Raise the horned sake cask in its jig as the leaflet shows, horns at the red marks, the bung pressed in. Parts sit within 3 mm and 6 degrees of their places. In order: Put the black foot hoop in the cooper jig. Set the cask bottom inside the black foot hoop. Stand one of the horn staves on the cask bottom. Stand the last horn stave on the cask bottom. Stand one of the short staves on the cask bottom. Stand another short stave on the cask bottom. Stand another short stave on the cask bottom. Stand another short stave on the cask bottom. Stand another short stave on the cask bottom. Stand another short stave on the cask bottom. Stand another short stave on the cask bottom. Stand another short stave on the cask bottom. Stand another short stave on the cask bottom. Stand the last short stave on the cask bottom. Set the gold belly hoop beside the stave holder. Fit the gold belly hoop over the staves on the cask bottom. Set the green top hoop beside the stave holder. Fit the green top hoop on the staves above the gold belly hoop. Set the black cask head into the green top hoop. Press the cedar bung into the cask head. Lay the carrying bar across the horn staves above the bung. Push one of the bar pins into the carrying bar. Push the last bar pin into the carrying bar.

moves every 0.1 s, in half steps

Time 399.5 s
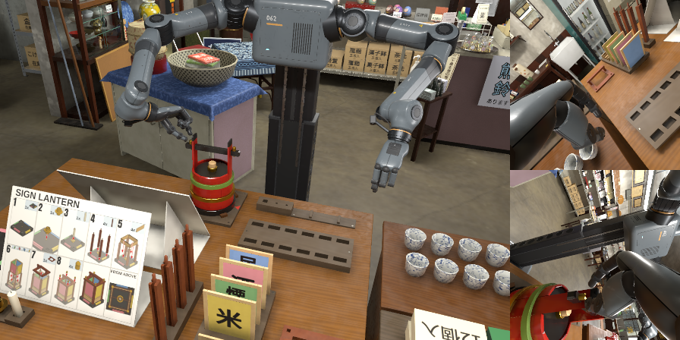C532 R447670576564575487549472582008t516529624i525564625m506544575r487541566e419598635 L595672506500600500546500589007t516470623i525437625m506456575r487460566e654589597

R502504499
R504508499
R508512497
R511516494
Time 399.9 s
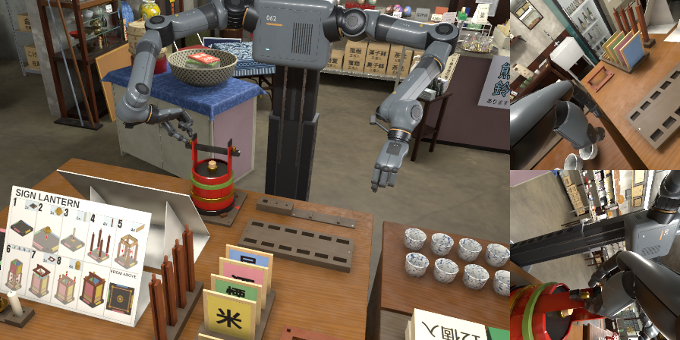C532 R449673576565575487549472582008t516529624i525564625m506544575r487541566e419599635 L595671506500600500546500589007t516470623i525437625m506456575r487460566e654589597

R511514494
R508510497
hold
hold
Rt501503500i500497500
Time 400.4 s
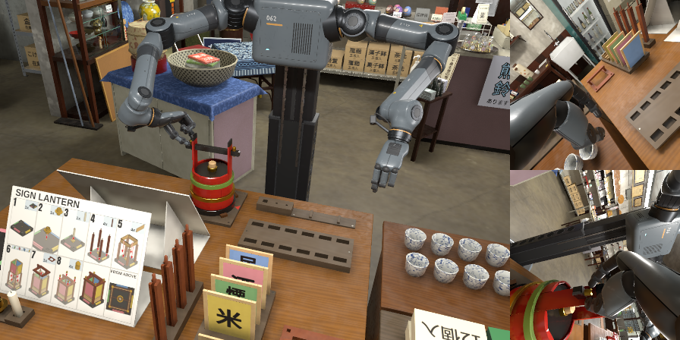C532 R450674575565575487549472582008t516529624i525564625m506544575r487541566e420601634 L595671506500600500546500589007t516470623i525437625m506456575r487460566e654589597

Rt501505500i500495500
Rt500505500i499495500
Rt500505500i499494500
R500500500499500498500t500504500i500494500
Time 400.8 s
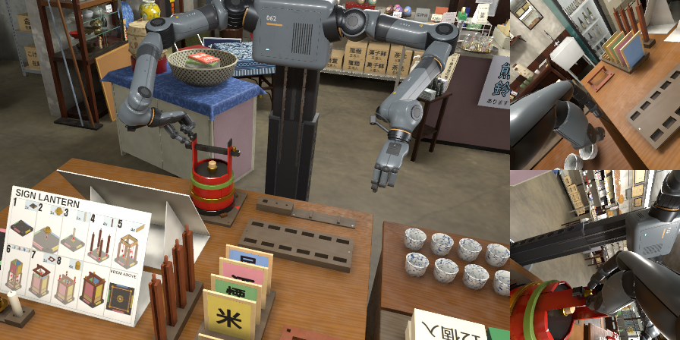C532 R450674575564575487549472582001t517533624i525559625m506544575r487541566e420601634 L595671506500600500546500589007t516470623i525437625m506456575r487460566e654589597

Rt500501499i500498499
Rt501505498i500495497m500500499r500500499
Rt501508497i499492496m500500497r500500497
hold
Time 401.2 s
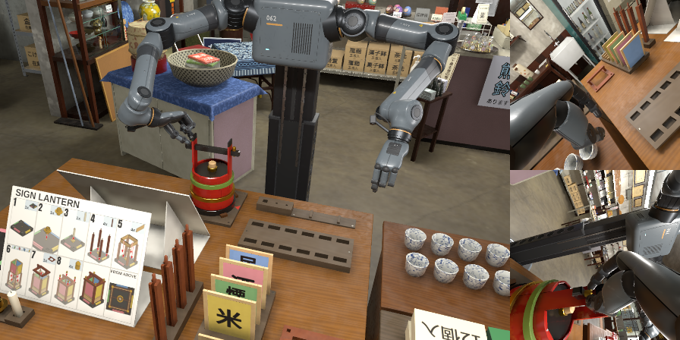C532 R450674575565575487549472582000t516534623i524557624m506544574r487541565e420601634 L595671506500600500546500589007t516470623i525437625m506456575r487460566e654589597

Rm500500497r500500497
Rm500500497r500500497
Rt502507498m500500497
Rm500500497r500500497
hold
Rm500500497r500501497
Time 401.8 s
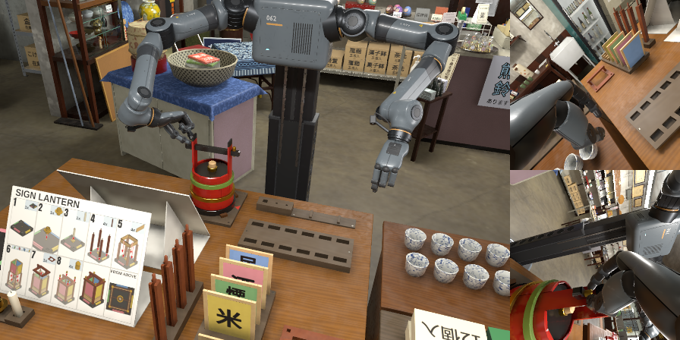C532 R450674575565575487549472582000t516535623i524557624m506544568r487541560e420601634 L595671506500600500546500589007t516470623i525437625m506456575r487460566e654589597

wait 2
Rm500500497r500501498
hold
R500500503
R498500504m500501499
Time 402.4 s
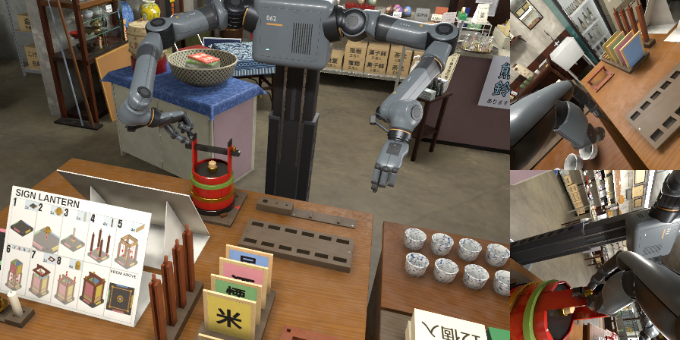C532 R450674575565575487549472582000t516535623i524557624m506544564r486542556e420601634 L595671506500600500546500589007t516470623i525437625m506456575r487460566e654589597

hold
R497500502
hold
hold
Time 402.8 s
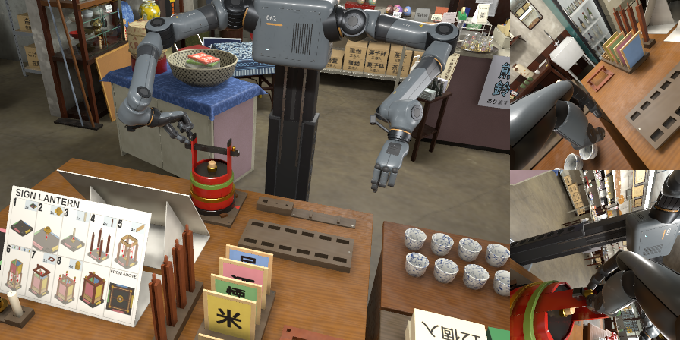C532 R449674575565575487549472582000t516535623i524557624m506545563r486542556e420601634 L595671506500600500546500589007t516470623i525437625m506456575r487460566e654589597

hold
Rt501504499i499496499
Rt500499500i500499500
Ri500501500
Rt500498500i500502500
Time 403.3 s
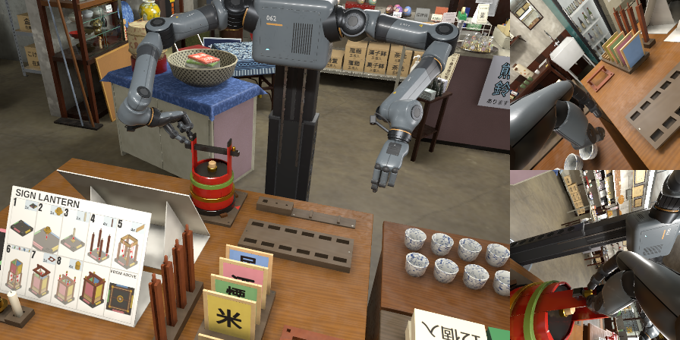C532 R449674575565575487549472582002t516533623i524558625m506545563r486542556e420601634 L595671506500600500546500589007t516470623i525437625m506456575r487460566e654589597

Rt500498500i500502500
Rt500498500i500503500
Ri500503500m500499502r500499502
Rt501499500m500500506r500499505
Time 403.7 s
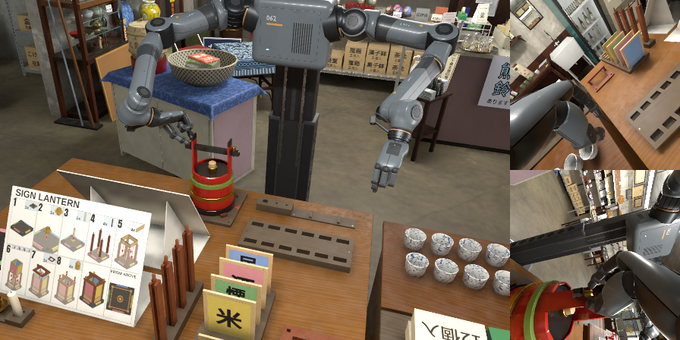C532 R449674575565575487549472582005t516531623i525561625m506544564r487542557e420601634 L595671506500600500546500589007t516470623i525437625m506456575r487460566e654589597

Rt501499500i500502500m500501507r500497506
Rm500500506r500498506
Rm500500505r500499505
Rm500499504r500501504
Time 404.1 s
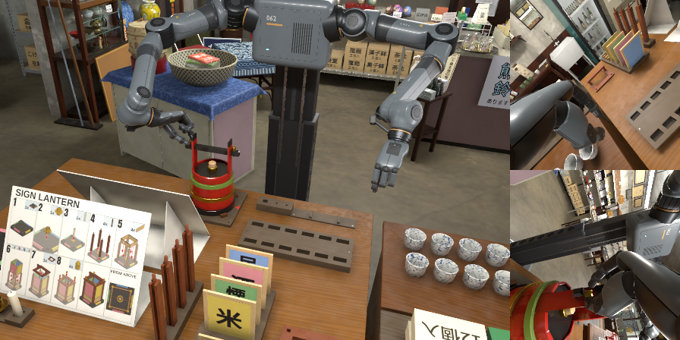C532 R449674575565575487549472582007t516530623i525563625m506544571r487540564e420601634 L595671506500600500546500589007t516470623i525437625m506456575r487460566e654589597

hold
Rm500500502
Rr500500501
R497496502
R490488503
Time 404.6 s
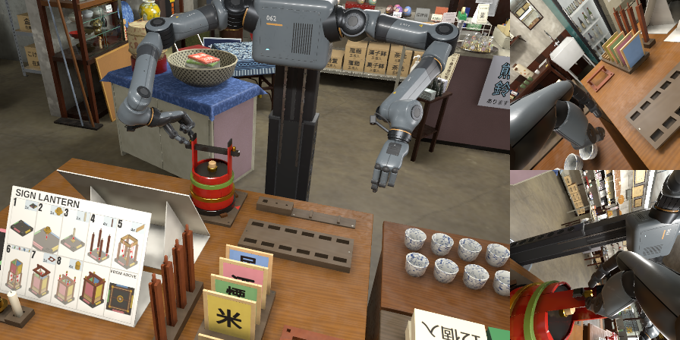C532 R449674576565575487549472582006t517530623i525563625m506544575r487540567e419601634 L595671506500600500546500589007t516470623i525437625m506456575r487460566e654589597

R478474507
R464460513
R453454527
R446456545e481460540
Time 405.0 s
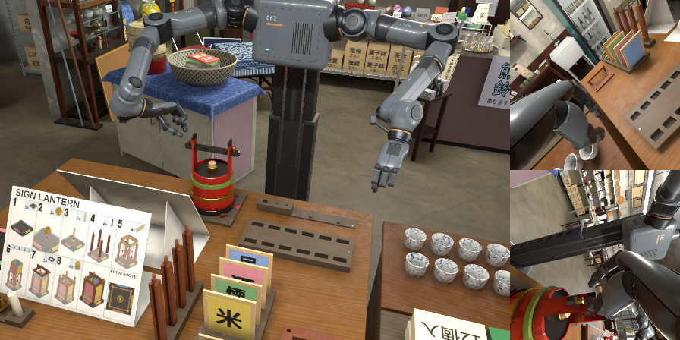C532 R442667579565575487549472582007t517530623i525563625m506544575r487540567e417596639 L595672506500600500546500589007t516470623i525437625m506456575r487460566e654589597

R443460557
R444460562
R454468554
R467478536
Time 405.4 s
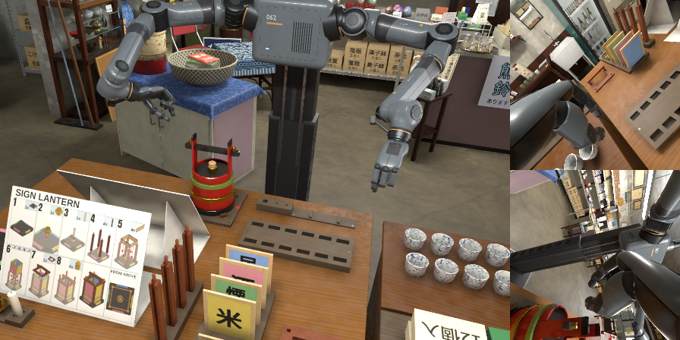C532 R430658591565575486550472582007t517530623i525563625m506544575r487540567e413589649 L595671506500600500546500589007t516470623i525437625m506456575r487460566e654589597

R482488519
hold
hold
hold
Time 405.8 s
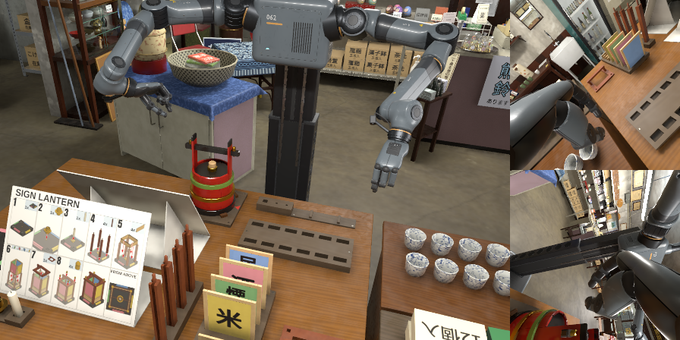C532 R428657594565575487549472582007t517530623i525563625m506544575r487540567e413588651 L595672506500600500546500589007t516470623i525437625m506456575r487460566e654589597

hold
hold
hold
hold
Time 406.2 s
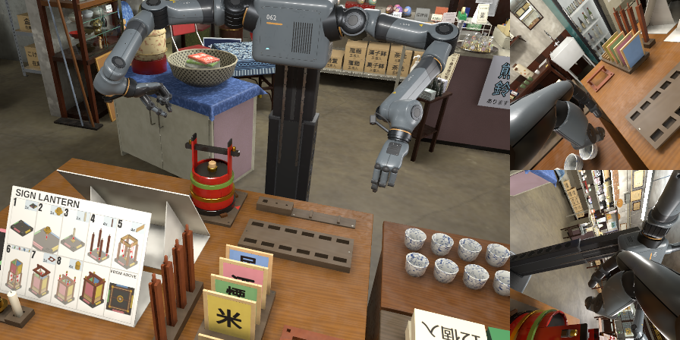C532 R428657594565575487549472582007t517530623i525563625m506544575r487540567e413588651 L595671506500600500546500589007t516470623i525437625m506456575r487460566e654589597

R500500500
hold
hold
hold
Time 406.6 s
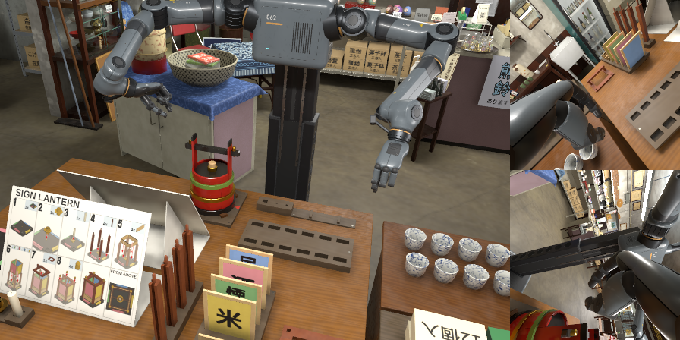C532 R428657594565575487549472582007t517530623i525563625m506544575r487540567e413588651 L595671506500600500546500589007t516470623i525437625m506456575r487460566e654589597

hold
hold
hold
hold
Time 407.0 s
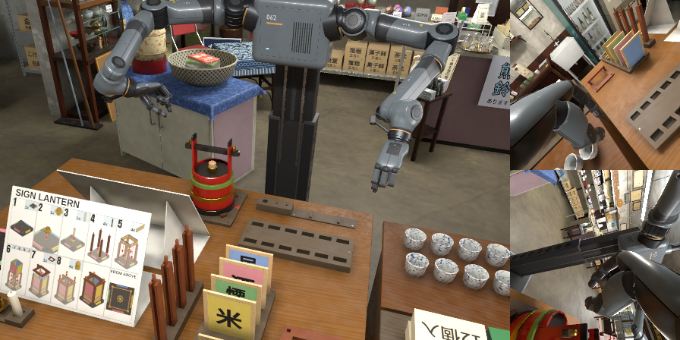C532 R428657594565575487549472582007t517530623i525563625m506544575r487540567e413588651 L595671506500600500546500589007t516470623i525437625m506456575r487460566e654589597

done
